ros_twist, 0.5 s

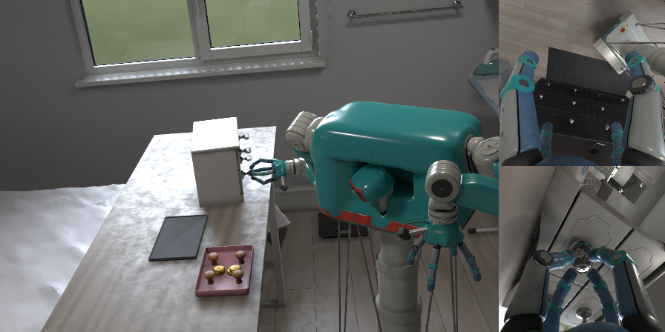R -197 -671 82, 64 -77 0, -18 -14 97, 25, tips 0 -19 123, 19 0 123, 0 20 123, -19 0 123. L 372 256 272, -1 2 -100, 0 -100 -2, 126, tips 0 73 123, 73 0 123, 0 -73 123, -73 0 123. Base. Camera 1484 622 1065, -72 -56 -41, -57 81 -11

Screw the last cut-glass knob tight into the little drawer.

right_twist: {linear: {x: 0.001, y: -0.002, z: 0.000}, angular: {x: 0.49, y: -0.60, z: 0.00}}
right_gripper: {position: 0.007}
right_thumb: {thumb_x: 0.000, thumb_y: 0.010, thumb_z: -0.006}
right_index: {index_x: -0.016, index_y: 0.000, index_z: -0.009}
right_middle: {middle_x: 0.000, middle_y: -0.015, middle_z: -0.006}
right_ring: {ring_x: 0.014, ring_y: 0.000, ring_z: -0.008}
left_twist: {linear: {x: 0.000, y: 0.000, z: 0.000}, angular: {x: 0.00, y: 0.00, z: 0.00}}
left_gripper: {position: 0.126}
left_thumb: {thumb_x: 0.000, thumb_y: 0.000, thumb_z: 0.000}
left_index: {index_x: 0.000, index_y: 0.000, index_z: 0.000}
left_middle: {middle_x: 0.000, middle_y: 0.000, middle_z: 0.000}
left_ring: {ring_x: 0.000, ring_y: 0.000, ring_z: 0.000}
cmd_vel: {linear: {x: 0.000, y: 0.000}, angular: {z: 0.000}}
